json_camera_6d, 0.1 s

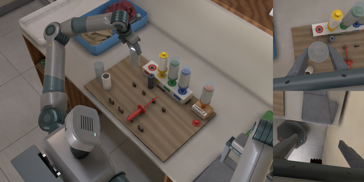R 344 272 1027, 0 61 80, 68 59 -45, 128. L -8 -218 1615, 25 38 89, 68 59 -45, 57. Base. Camera 1461, 0 -60 -80
{"right": {"position": [0.344, 0.272, 1.027], "rotation": [0.738, -0.538, 0.409, 0.675, 0.587, -0.447], "gripper": 0.128}, "left": {"position": [-0.008, -0.218, 1.615], "rotation": [0.691, -0.715, 0.111, 0.677, 0.585, -0.446], "gripper": 0.057}, "base": [0.000, 0.000, 0.000]}

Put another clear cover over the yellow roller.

{"right": {"position": [0.344, 0.272, 1.027], "rotation": [0.738, -0.538, 0.408, 0.675, 0.587, -0.446], "gripper": 0.128}, "left": {"position": [0.041, -0.245, 1.582], "rotation": [0.689, -0.717, 0.106, 0.677, 0.585, -0.446], "gripper": 0.055}, "base": [0.000, 0.000, 0.000]}
